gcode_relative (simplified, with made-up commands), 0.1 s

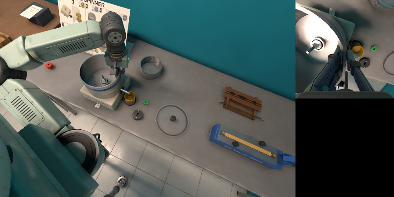R 540 172 176, -2 2 -100, 57 -82 -3, 6. Base. Camera 322 -133 726, 35 22 -91, 65 -76 7

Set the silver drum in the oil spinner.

G91 G1 X0.2 Y0.0 Z-1.4 A-0.5 B-0.5 C0.0 S19.7
